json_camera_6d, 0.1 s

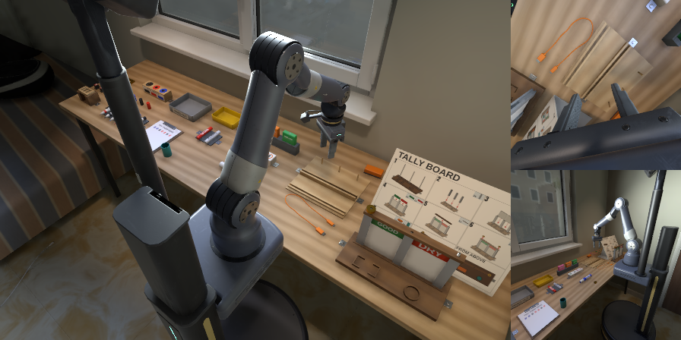R 246 -71 1176, 4 71 70, -29 -67 69, 51. Base. Camera 1792, -4 -71 -71
{"arm": {"position": [0.246, -0.071, 1.176], "rotation": [-0.957, 0.229, -0.175, -0.286, -0.667, 0.688], "gripper": 0.051}, "base": [0.000, 0.000, 0.000]}

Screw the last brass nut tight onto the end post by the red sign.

{"arm": {"position": [0.220, -0.086, 1.198], "rotation": [-0.837, 0.410, -0.362, -0.545, -0.574, 0.611], "gripper": 0.051}, "base": [0.000, 0.000, 0.000]}
